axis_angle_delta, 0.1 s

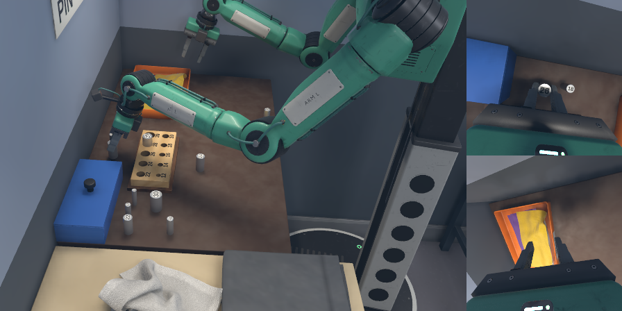R 634 -302 125, 31 6 -95, -93 -18 -31, 45. L 740 170 56, 37 6 -93, 18 -98 1, 25. Base. Camera 272 1252 899, 9 -80 -60, -98 -18 8

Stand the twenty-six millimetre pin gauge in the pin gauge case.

right position: 0.0 0.0 0.0
left position: -0.2 0.0 2.4; rotation: 0.03 0.05 1.00 0.5; gripper: 1.5
base: 0.0 0.0 0.0
